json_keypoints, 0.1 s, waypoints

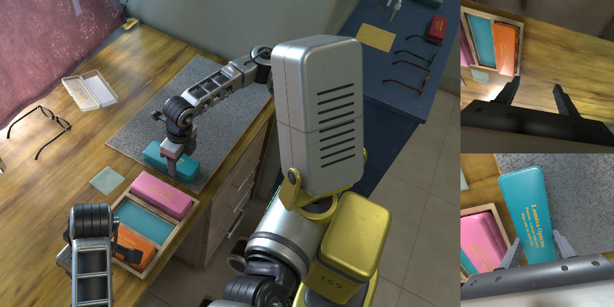R 412 -91 41, 0 -1 -100, 1 -100 1, 59. L 384 291 172, 26 0 -97, 2 100 0, 67. Base. Camera 39 485 961, 23 -58 -78, -88 -47 10
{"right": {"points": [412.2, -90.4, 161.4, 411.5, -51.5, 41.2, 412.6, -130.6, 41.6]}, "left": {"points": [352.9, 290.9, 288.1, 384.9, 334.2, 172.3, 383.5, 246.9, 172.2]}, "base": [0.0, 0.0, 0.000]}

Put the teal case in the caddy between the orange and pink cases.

{"right": {"points": [411.9, -90.5, 201.1, 412.0, -56.4, 81.0, 412.4, -125.4, 81.2]}, "left": {"points": [352.9, 291.5, 288.1, 385.2, 334.1, 172.1, 382.9, 246.8, 172.3]}, "base": [0.0, 0.0, 0.001]}
